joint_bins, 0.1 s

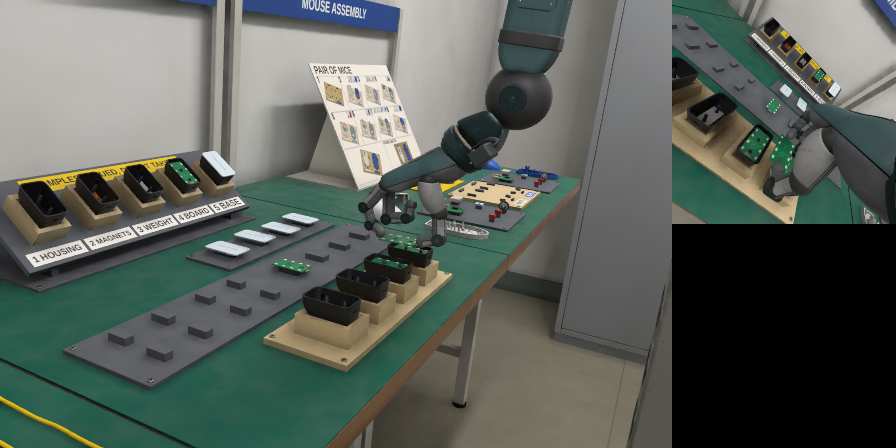R joints 87 46 129 -34 3, 97 -453 64, 3 -2 -100, 1 -100 2, 28, tips 17 18 107, 16 77 108, 7 44 66. Torso joints 730. Base. Camera 837 -167 310, -85 -44 -28, -48 87 8

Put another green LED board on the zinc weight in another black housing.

127 128 128 128 128 35 128 128 128 128 128 128 128 128 128 128 138 128 128
